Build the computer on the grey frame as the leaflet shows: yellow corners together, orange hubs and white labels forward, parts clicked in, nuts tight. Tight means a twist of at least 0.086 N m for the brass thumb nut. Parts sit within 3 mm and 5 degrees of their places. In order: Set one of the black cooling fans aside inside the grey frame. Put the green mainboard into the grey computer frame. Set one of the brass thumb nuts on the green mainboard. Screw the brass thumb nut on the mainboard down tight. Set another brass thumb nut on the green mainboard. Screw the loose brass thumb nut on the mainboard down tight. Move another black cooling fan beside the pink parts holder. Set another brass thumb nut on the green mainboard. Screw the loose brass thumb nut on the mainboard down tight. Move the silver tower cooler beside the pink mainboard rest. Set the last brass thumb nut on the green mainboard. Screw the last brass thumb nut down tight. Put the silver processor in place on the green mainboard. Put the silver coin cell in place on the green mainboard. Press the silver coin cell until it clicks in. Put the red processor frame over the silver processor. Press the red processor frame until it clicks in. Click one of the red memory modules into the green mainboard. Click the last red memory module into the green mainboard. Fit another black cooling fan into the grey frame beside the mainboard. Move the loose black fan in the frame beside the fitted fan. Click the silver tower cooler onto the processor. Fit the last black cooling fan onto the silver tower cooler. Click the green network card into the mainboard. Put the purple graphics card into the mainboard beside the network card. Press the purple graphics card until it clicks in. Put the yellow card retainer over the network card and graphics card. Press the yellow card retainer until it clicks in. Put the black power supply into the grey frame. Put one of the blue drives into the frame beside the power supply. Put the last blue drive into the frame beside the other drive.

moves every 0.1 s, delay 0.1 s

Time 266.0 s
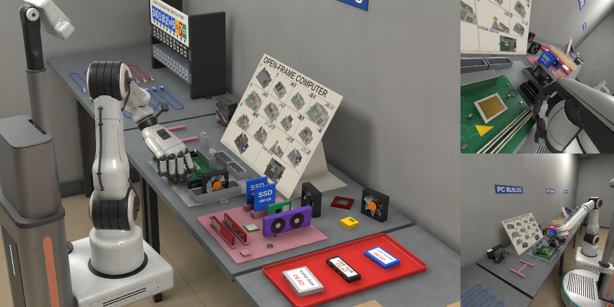C525 R451768770505600497575494434000t513553654i532579656m509563599r486559589l469558579e416658698

Rt513508495
Ri498493496
Rt508498500i498502501
Rt507496500i498505501
Rt506494500i499507501
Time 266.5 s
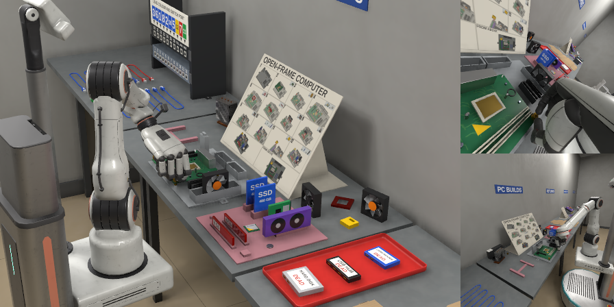C525 R451768769505600497575494434000t521550655i526580655m509563599r486559589l469558579e416658698

Rt501496499i501505500
Rt494499500i506502500
Rt488503500i510497500
Rt487506500i512494500
Rt492507500i507494500
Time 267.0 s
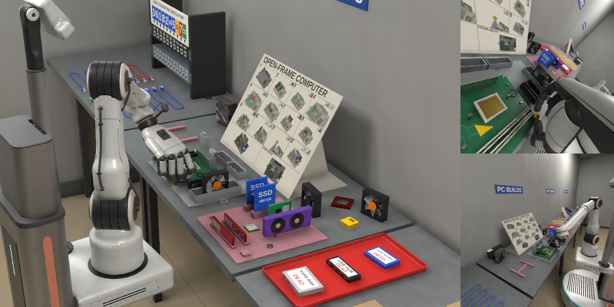C525 R451768770505600497575494434005t515547654i534584656m509563599r486559589l469558579e416658699

Rt499508499i500493499
Rt506510498i495491497
Rt508511497i493490496
Rt508506498i495493497
Rt509506497
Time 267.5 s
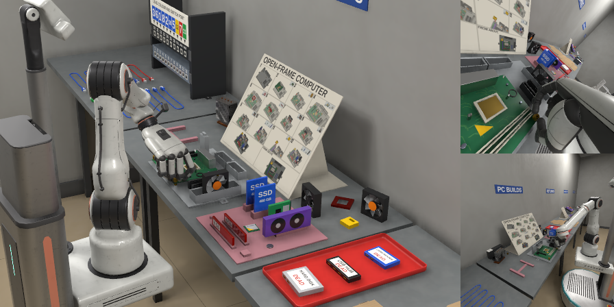C525 R451768770505600497575494434000t512556654i535576656m509563599r486559589l469558579e416658698

Rt510506497i496493496
Rt511506496i495494495
Rt512506496
Rt513506496i496493495
Rt514507496i497493496
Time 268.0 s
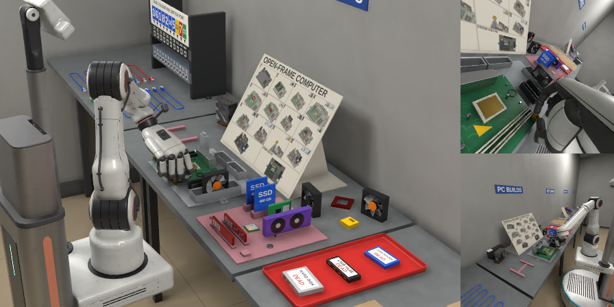C525 R451768769505600497575494434000t513554654i531578656m509563599r486559589l469558579e416658698

hold
Rt512508496
Rt508495500i498504501
Rt508492500i498507501
Ri498508501
